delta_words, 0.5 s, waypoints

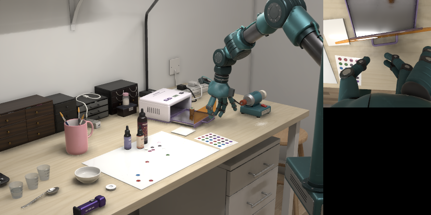R 222 641 1863, -13 99 6, 65 3 76, 35, tips 0 -28 145, 35 102 129, 12 26 147, -12 25 147, -35 102 129. Camera 702, 0 31 95, 100 1 0

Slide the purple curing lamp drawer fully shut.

R left 5 down 33 away 3 tipnear 1 tipright 1 open 1t500500500m500500500r500500500
